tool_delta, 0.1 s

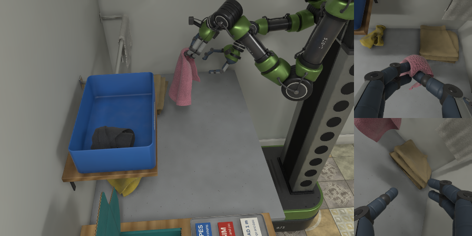R 127 795 1213, -88 48 2, -37 -69 62, 52, tips 0 -35 146, 12 34 146, -12 34 147. L 31 616 1027, -57 82 3, 5 0 100, 0, tips 0 7 142, 12 -10 145, -12 -9 144. Base. Camera 1001, -2 68 73, 100 3 0

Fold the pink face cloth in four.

R513504496497500513503t500498500i500502500m500500500 L506509504500500500500t500485492i500515494m500514494 B500500500
